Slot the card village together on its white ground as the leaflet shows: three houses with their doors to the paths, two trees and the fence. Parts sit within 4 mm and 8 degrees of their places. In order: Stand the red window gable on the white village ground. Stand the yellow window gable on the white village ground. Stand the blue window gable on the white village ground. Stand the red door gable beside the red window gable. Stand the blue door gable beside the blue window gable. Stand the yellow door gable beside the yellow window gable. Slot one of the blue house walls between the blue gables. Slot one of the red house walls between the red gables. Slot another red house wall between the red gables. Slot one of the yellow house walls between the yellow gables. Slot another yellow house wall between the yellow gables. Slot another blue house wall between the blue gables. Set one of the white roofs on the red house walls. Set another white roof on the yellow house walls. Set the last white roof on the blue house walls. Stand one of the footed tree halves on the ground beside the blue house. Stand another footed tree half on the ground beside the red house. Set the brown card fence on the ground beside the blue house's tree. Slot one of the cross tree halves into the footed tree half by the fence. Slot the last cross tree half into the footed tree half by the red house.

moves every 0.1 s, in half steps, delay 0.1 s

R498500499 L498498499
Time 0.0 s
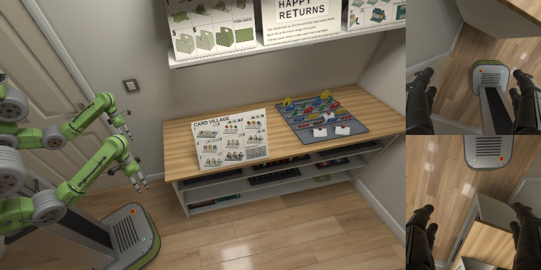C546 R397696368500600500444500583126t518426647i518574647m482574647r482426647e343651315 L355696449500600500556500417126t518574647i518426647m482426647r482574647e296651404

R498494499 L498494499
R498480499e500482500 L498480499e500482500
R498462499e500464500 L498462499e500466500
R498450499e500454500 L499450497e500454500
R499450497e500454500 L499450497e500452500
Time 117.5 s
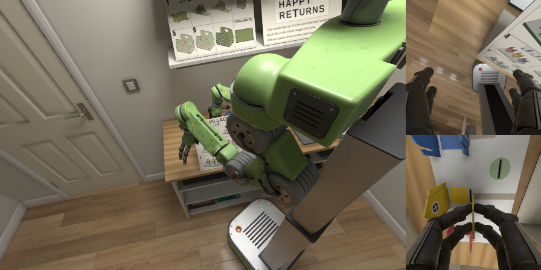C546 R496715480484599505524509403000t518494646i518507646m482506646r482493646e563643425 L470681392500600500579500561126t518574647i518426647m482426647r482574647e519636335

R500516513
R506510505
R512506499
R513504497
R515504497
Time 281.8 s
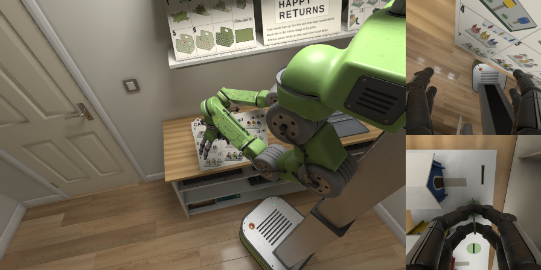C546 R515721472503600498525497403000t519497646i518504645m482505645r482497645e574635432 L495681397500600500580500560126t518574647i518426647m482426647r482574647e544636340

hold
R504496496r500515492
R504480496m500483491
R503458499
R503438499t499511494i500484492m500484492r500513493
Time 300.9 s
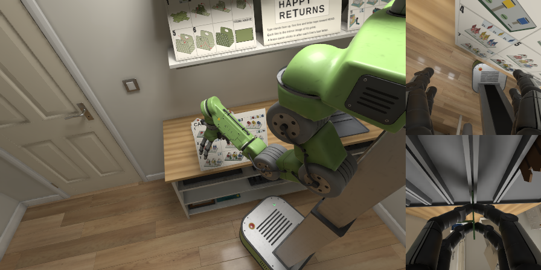C546 R644718485428568487517499401000t519493645i518506646m482507646r482494646e650650432 L495681397500600500580500560126t518574647i518426647m482426647r482574647e544636340

hold
R500498496
R500500496
R499502497501500498500
R499504497
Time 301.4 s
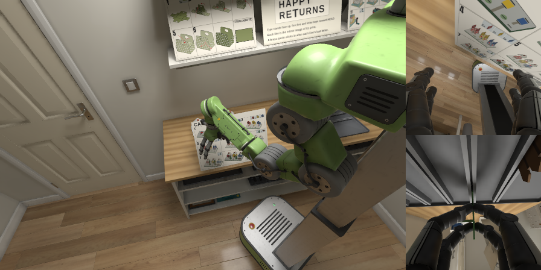C546 R644718485427567487517499401000t519493645i518506646m482507646r482494646e651649432 L495681397500600500580500560126t518574647i518426647m482426647r482574647e544636340

hold
hold
hold
R501502498
R505502498
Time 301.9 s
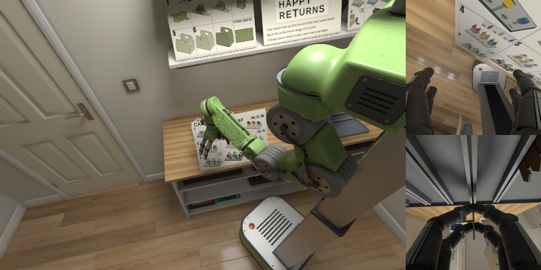C546 R644718485427567487516499401000t519494645i518506646m482507646r482494646e650649432 L495681397500600500580500560126t518574647i518426647m482426647r482574647e544636340

R507502499
R507502499500500500500
R506498501
R507498499
hold
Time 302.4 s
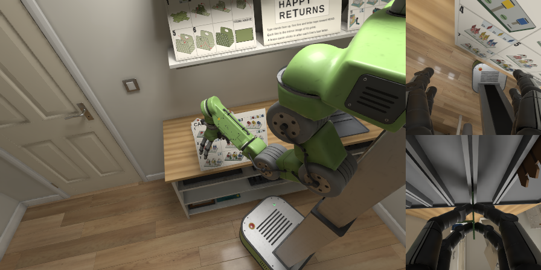C546 R646719485427567487516498401000t519493645i518506646m482507646r482494646e652649433 L495681397500600500580500560126t518574647i518426647m482426647r482574647e544636340

R502500496501500498500
hold
hold
hold
R499500497501500498500
R497504496501500494500
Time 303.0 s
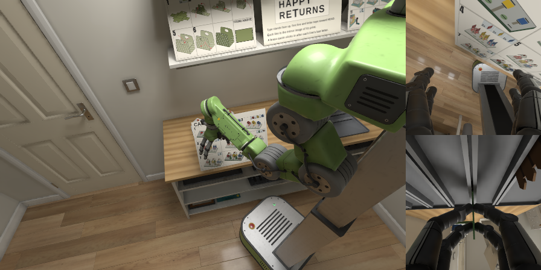C546 R646719485428568487516498401000t519493645i518506646m482507646r482494646e652649433 L495681397500600500580500560126t518574647i518426647m482426647r482574647e544636340

R496506496502500492500
R496508496502500492500
R497508496
R498506499501500498500
hold
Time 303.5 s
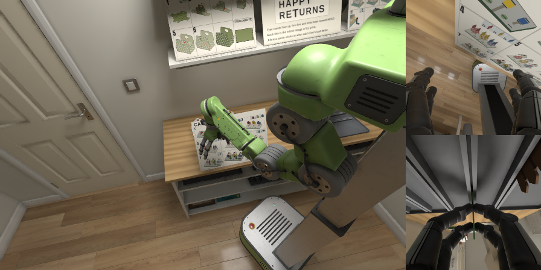C546 R645721485431572487516498401000t519493645i518506646m482507646r482494646e650650431 L495681397500600500580500560126t518574647i518426647m482426647r482574647e544636340

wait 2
Rt500509496i500486493m500487494r500514493
Rt500503499i500495498m500495498r500505498
Rt500499500i500501500m500501500r500499500
Rt500499500i500501500m500501500r500499500
Rt500498500i500502500m500501500r500498500
Rt500498500i500502500m500502500r500498500
Rt500495500i500505500m500505500r500494500
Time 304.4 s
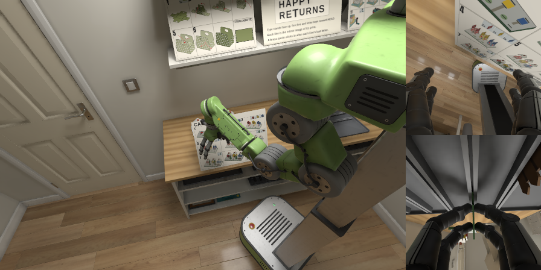C546 R645722485432572488516499401002t519491646i518509646m482509646r482492647e650650431 L495681397500600500580500560126t518574647i518426647m482426647r482574647e544636340

Ri500505500r500494500
hold
Rt500498500
Ri500501500m500501500
Ri500501500
hold
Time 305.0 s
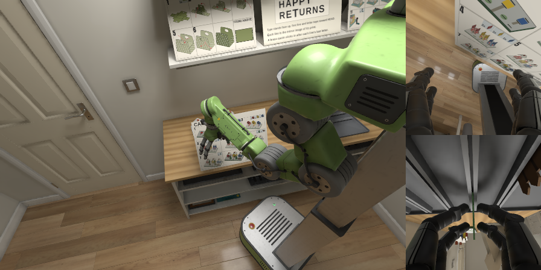C546 R645722485432572488516499401013t519485646i518514646m482514646r482485647e650650431 L495681397500600500580500560126t518574647i518426647m482426647r482574647e544636340

hold
R499498497501500494500
R497498496502500487500
R496500496504500482500
R496500496504500478500
R496500496505500471500
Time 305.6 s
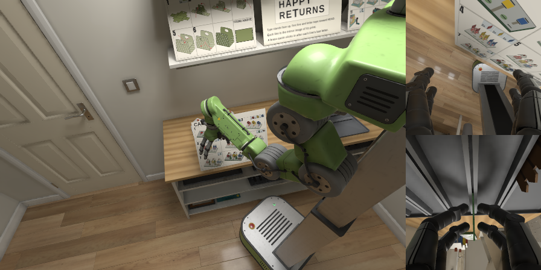C546 R645722485440579489516499401014t519485646i518515646m482514646r482485647e646652428 L495681397500600500580500560126t518574647i518426647m482426647r482574647e544636340

R493500496506498465500
R493500496507500463500
R493500496507500463500
R493502496507500463500
R495502497506500465500
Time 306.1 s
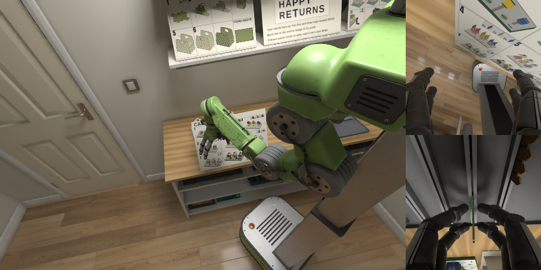C546 R644723485469595494516499401014t519485646i518515646m482514646r482485647e637656418 L495681397500600500580500560126t518574647i518426647m482426647r482574647e544636340

R496500496506500470500
R496500496507498472500
R496502496505498476500
R496502498503500481500
R498500499502500487500
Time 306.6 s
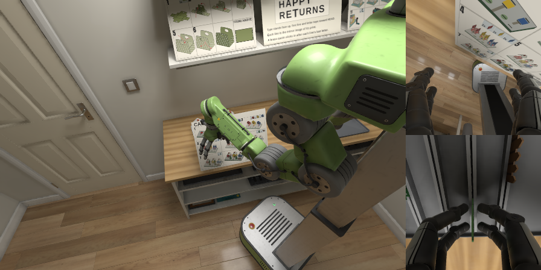C546 R644724485495600499517500401014t519485646i518515646m482514646r482485647e630659410 L495681397500600500580500560126t518574647i518426647m482426647r482574647e544636340

R499500497502500492500
hold
R502498496501500498500
R501498498
hold
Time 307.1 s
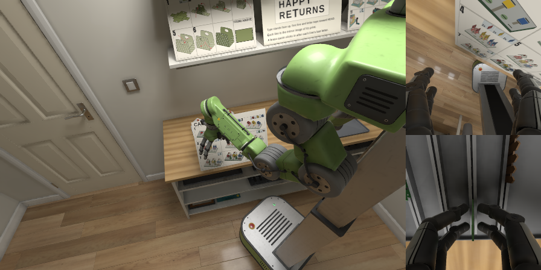C546 R644724485500600500517500401014t519485646i518515646m482514646r482485647e629659409 L495681397500600500580500560126t518574647i518426647m482426647r482574647e544636340

hold
hold
Rt500504500i500496500m500496500r500505500
hold
Ri500496500m500496500r500505500
Rt500504500i500496500m500496500r500505500
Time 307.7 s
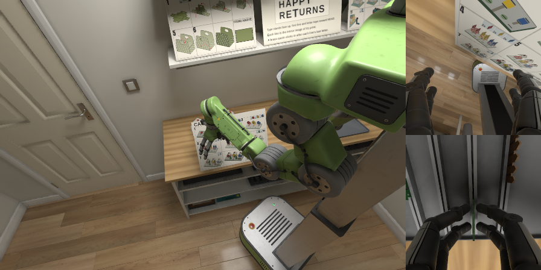C546 R644724485500600500517500401007t519489646i518512646m482511646r482489647e629659409 L495681397500600500580500560126t518574647i518426647m482426647r482574647e544636340

Ri500496500m500496500r500505500
Rt500504500i500496500m500496500r500505500
Rt500504500i500495500m500501500r500501499
Rt500501500i500497499m500496499r500505498
Rt500506497i500489495m500488495r500512494
Rt500511494i500482490m500481491r500519491
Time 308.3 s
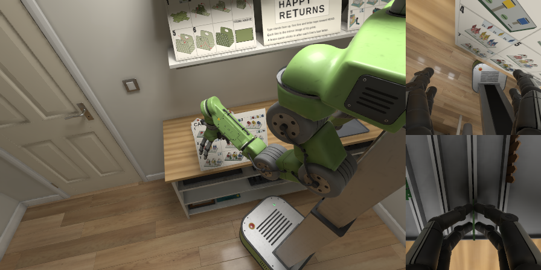C546 R644724485500600500517500401000t519492647i518508647m482509647r482493647e629659409 L495681397500600500580500560126t518574647i518426647m482426647r482574647e544636340

Rt500512494i500481490m500481490r500520490
Rt500511494
Rr500519490
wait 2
R501484498
R496468498
R481460506
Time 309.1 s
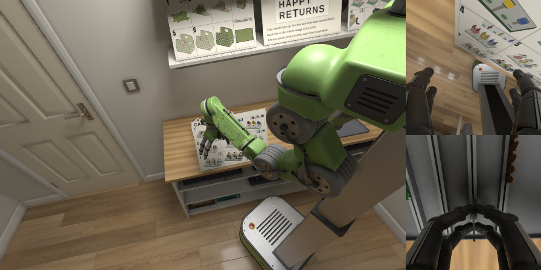C546 R644723485500600500517500401000t519494646i518507646m482507646r482494646e629659409 L495681397500600500580500560126t518574647i518426647m482426647r482574647e544636340

R462462519
R439468532501500498500
R419478540
R411482543503498499500
R410482542503498499500
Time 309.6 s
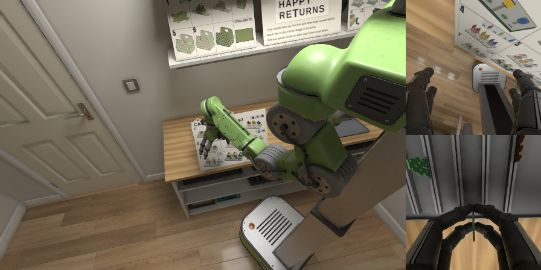C546 R631714491501600501517501401000t519494646i518507646m482507646r482494646e627657414 L495681397500600500580500560126t518574647i518426647m482426647r482574647e544636340

R406482540504498497500
R405482537
R405480533503498499500
R405480529504498500500
R402480525505498498500
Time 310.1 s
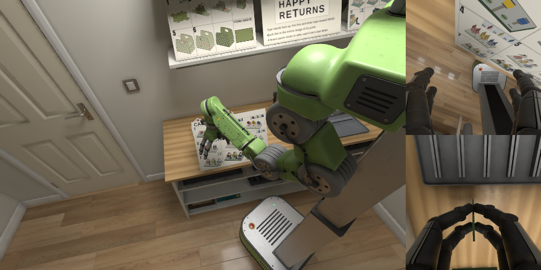C546 R606710503504600503519502402000t519494646i518507646m482507646r482494646e620653426 L495681397500600500580500560126t518574647i518426647m482426647r482574647e544636340

R401478520
R400478512504498497500
R400480503504498497500
R400478495504498500500
R401478484504498500500
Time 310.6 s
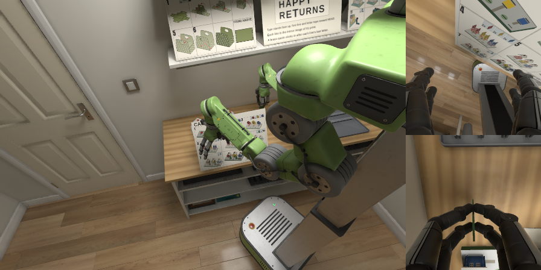C546 R578705508507600506520504402000t519494646i518507646m482507646r482494646e608648434 L495681397500600500580500560126t518574647i518426647m482426647r482574647e544636340

R403478474504498497500
R406478464504498497500
R409480454503498499500
R413482445503498499500
R420482436503498499500
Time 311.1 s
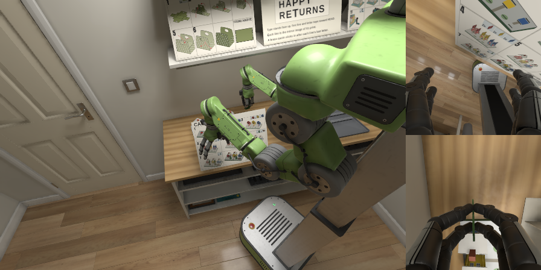C546 R552699500510599509522507403000t519494646i518507646m482507646r482494646e595643434 L495681397500600500580500560126t518574647i518426647m482426647r482574647e544636340

R426486429501498498500
R431492423501498498500
R437502421
R445520423501500498500
R454536430500500500500
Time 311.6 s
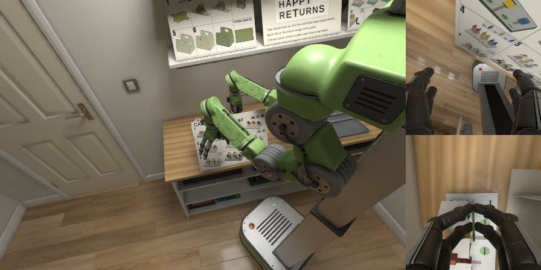C546 R532697481511599512524509403000t519494646i518507646m482507646r482494646e585642427 L495681397500600500580500560126t518574647i518426647m482426647r482574647e544636340

R473554455
R491566482
R500562496
R504550500
R504534502
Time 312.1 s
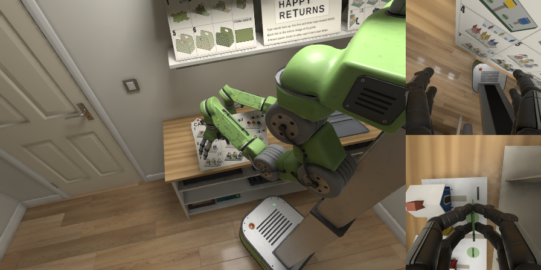C546 R525712471512599512524508403000t519494646i518507646m482507646r482494646e582644423 L494681397500600500580500560126t518574647i518426647m482426647r482574647e544636340

R504522500
R503510499
hold
hold
hold
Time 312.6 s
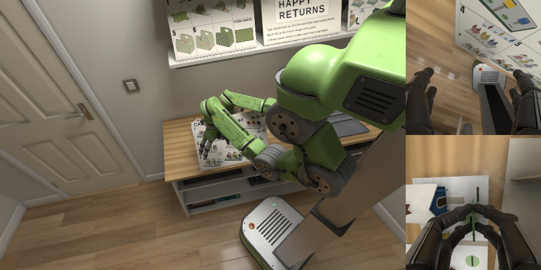C546 R525717471512599512524509403000t519494646i518507646m482507646r482494646e582645423 L495681397500600500580500560126t518574647i518426647m482426647r482574647e544636340

hold
hold
R504498502
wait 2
R503498499
hold
R500500500
R490502502
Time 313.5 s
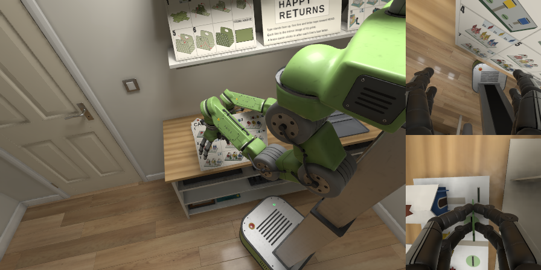C546 R525717472512599512524509403000t519494646i518506646m482507646r482494646e582645423 L495681397500600500580500560126t518574647i518426647m482426647r482574647e544636340

R479506503500502500500
R476510504
R479510503500502500500
R487510500
R495508497
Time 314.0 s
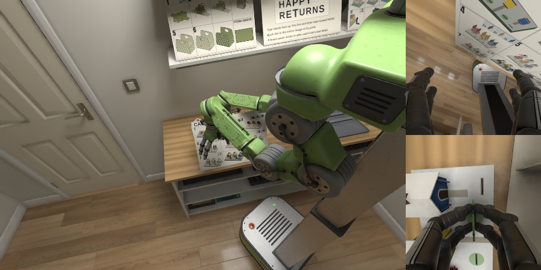C546 R519720473512599511522508403000t519494646i518506646m482507646r482494646e576640426 L494681397500600500580500560126t518574647i518426647m482426647r482574647e544636340

R496504494
R497506492
R495504493
R493504492
R492506494
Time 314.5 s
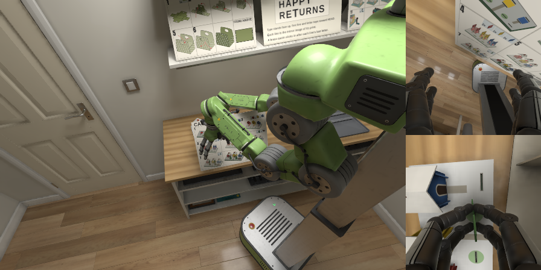C546 R517720472512599512522509403000t519494645i518506646m482507646r482494646e574638427 L495681397500600500580500560126t518574647i518426647m482426647r482574647e544636340

R493506492
R494506490
R496506491
R498506499496500504500
R500508504488500510500
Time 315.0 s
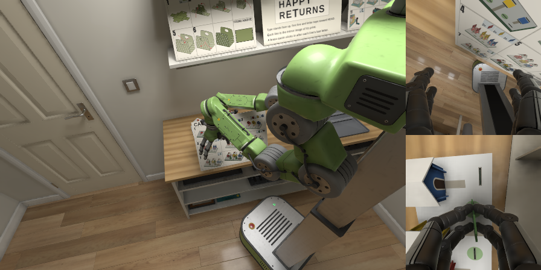C546 R515720471512599511522509403000t519494645i518506646m482507646r482494646e571635427 L495681397500600500580500560126t518574647i518426647m482426647r482574647e544636340

R505510507484498514500
R509512509483498516500
R509512504487498512500t499511495m500481490r500518491
R504512500
R504512497499500502500
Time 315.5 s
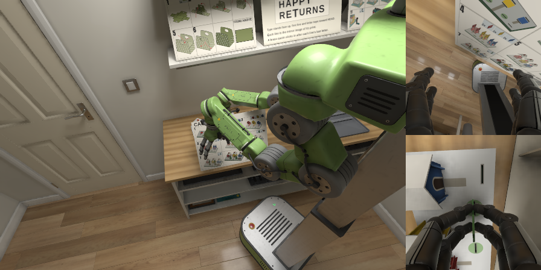C546 R515721472501600500523500403000t519493645i518506646m482507646r482494646e575637430 L495681397500600500580500560126t518574647i518426647m482426647r482574647e544636340

hold
hold
R504504496502500496500
R507496495505500494500
R518488496509500491500
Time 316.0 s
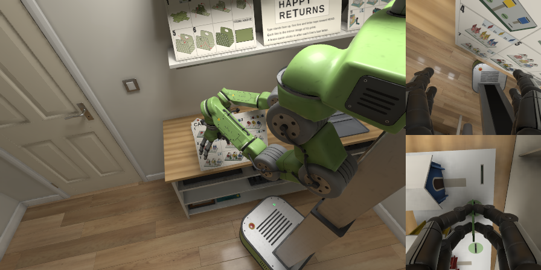C546 R515721472502600502522501403000t518493646i518506646m482507646r482494646e576637430 L495681397500600500580500560126t518574647i518426647m482426647r482574647e544636340

R527480496510500489500
R535482493512500490500
R538490495509500491500
R533496496505502494500
R521498499504502496500
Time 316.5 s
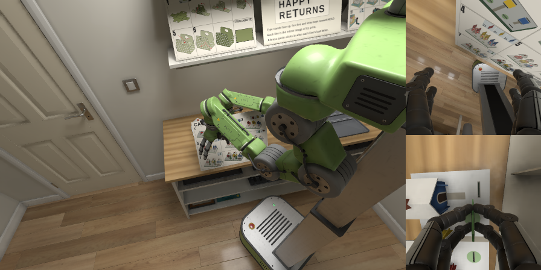C546 R523717472510599510522508403000t518493646i518506646m482507646r482494646e580643424 L495681397500600500580500560126t518574647i518426647m482426647r482574647e544636340

R512500499
R504500500
hold
hold
hold
hold
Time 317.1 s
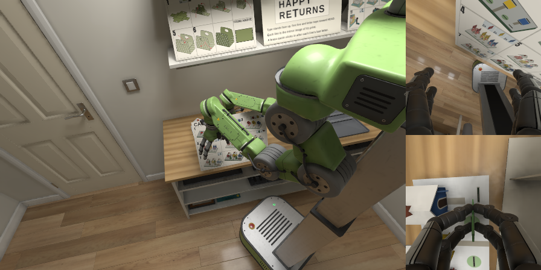C546 R525717472512599511522508403000t518493646i518506646m482507646r482494646e582645423 L494681397500600500580500560126t518574647i518426647m482426647r482574647e544636340

R488502501
R476506504502500501500
R475508505504502502500
R481510502
R489510499
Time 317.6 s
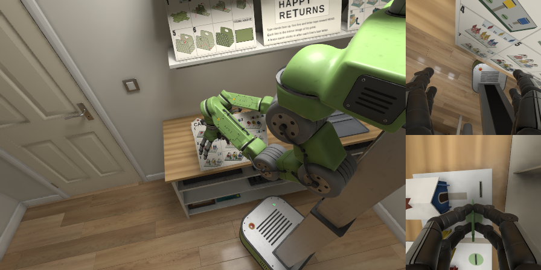C546 R521719473512598512521510403000t518493646i518506646m482507646r482494646e578641425 L495681397500600500580500560126t518574647i518426647m482426647r482574647e544636340

R495508497
R496504494
R495504493
R494504495
R492504494
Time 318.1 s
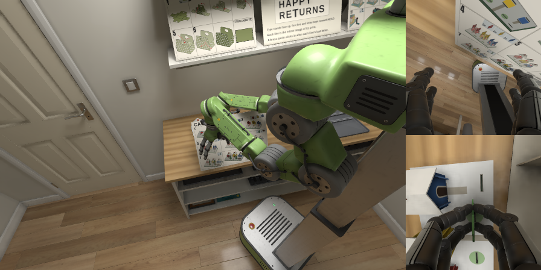C546 R518720472512598513521510403000t518493646i518506646m482507646r482494646e575639426 L495681397500600500580500560126t518574647i518426647m482426647r482574647e544636340

R493504492
R495504493
R495504493
R494498495
R498500499496500504500
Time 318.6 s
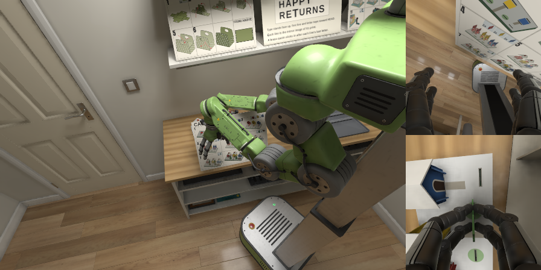C546 R515721471512598513521510403000t518493646i518506646m482507646r482494646e573637426 L494681397500600500580500560126t518574647i518426647m482426647r482574647e544636340

R503502504490498511500
R507502508486498515500t500512494i500484492
R511502510483500516500
R508502506488500510500
R504500502496500504500
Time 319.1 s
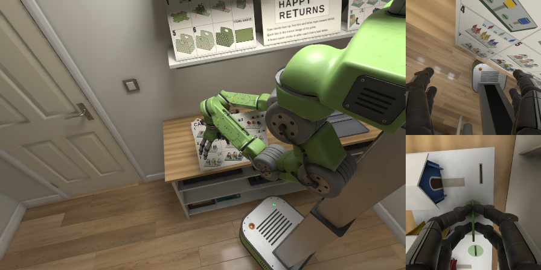C546 R515722472503600503521503402000t518493646i518506646m482507646r482494646e576639428 L495681397500600500580500560126t518574647i518426647m482426647r482574647e544636340

hold
hold
hold
hold
R504502500
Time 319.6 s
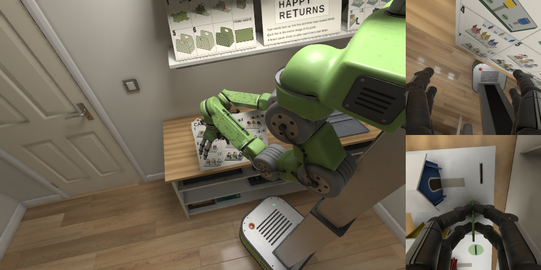C546 R515722472501600501521501402000t518493646i518506646m482507646r482494646e577639429 L494681397500600500580500560126t518574647i518426647m482426647r482574647e544636340

R504506500499500502500
R504506500
R503504499
R503504499
hold
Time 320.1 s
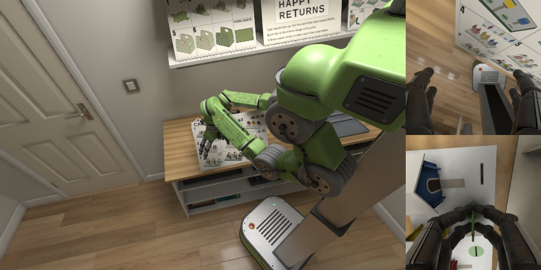C546 R516723472500600501521501402000t518493646i518506646m482507646r482494646e577639429 L495681397500600500580500560126t518574647i518426647m482426647r482574647e544636340

R504502497
hold
hold
Rt500509496i499487494m499486494r499514494
R504500497t500503499i500496498m500495498r500505498
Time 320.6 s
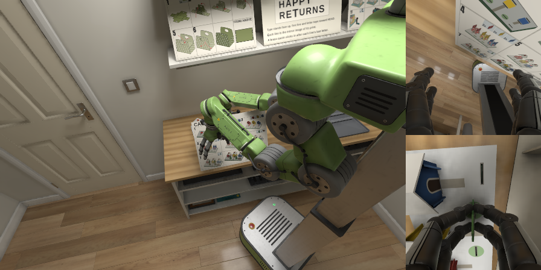C546 R516724472500600501521501402000t518493646i518506646m482507646r482494646e577639429 L495681397500600500580500560126t518574647i518426647m482426647r482574647e544636340

Rt500499500i500501500m500501500r500499500
Rt500499500i500501500r500499500
Rt500498500i500501500m500501500r500498500
Rt500498500i500502500m500502500r500498500
Rt500495500i500506500m500505500r500494500
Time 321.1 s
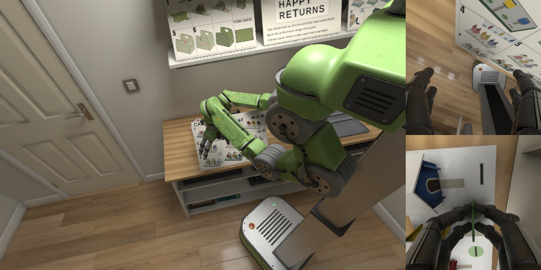C546 R516724472500600501521501402001t519491646i518508646m482509646r482492647e577639429 L494681397500600500580500560126t518574647i518426647m482426647r482574647e544636340

Rt500495500m500505500r500494500
R503498499
hold
R503494499
R503482499
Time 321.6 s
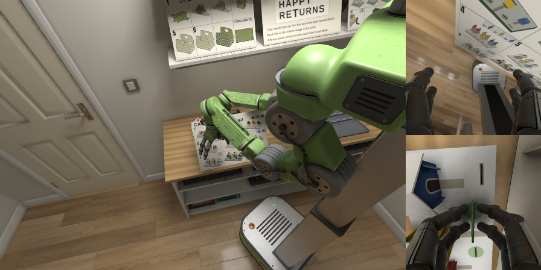C546 R516724472500600501521501402013t519485646i518514646m482514646r482486647e577639429 L495681397500600500580500560126t518574647i518426647m482426647r482574647e544636340

R503468499
R503452499
R505440498
R519440503
R534450508i500501501
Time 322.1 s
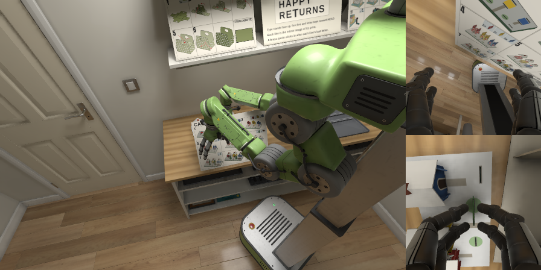C546 R516714472500600501521501402013t519485646i518514646m482514646r482485647e579641428 L494681397500600500580500560126t518574647i518426647m482426647r482574647e544636340

R544470511
R547490513i500501500m500501500
R541498512
R530500508
R514500503
